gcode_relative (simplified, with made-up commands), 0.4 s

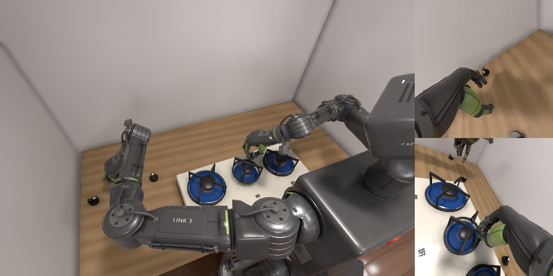R 343 60 152, -2 9 -100, 75 66 5, 0, tips 15 39 124, 24 52 126, 6 53 125, -10 43 56, -22 41 51. L 467 547 97, 0 -1 -100, 8 -100 1, 51, tips 15 -14 124, 24 -80 125, 6 -80 125, -10 -40 66, -21 -39 59. Base. Camera -42 421 799, 61 -27 -74, -37 -93 3

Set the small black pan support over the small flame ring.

T2 G91 G1 X-7.5 Y90.7 Z-23.6 A0.1 B-0.1 C0.3 S51.3
